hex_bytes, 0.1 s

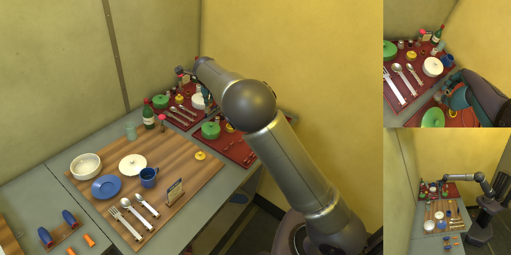R 70 580 806, 0 100 0, 35 0 94, 9, tips 15 36 124, 24 60 125, 7 60 125, -10 41 57, -22 41 51. Base. Camera 707, 0 67 74, 100 -1 0

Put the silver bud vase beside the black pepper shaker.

74F8EB8267F18047EAFFF800800800800800800800800800800800800800800800800800800
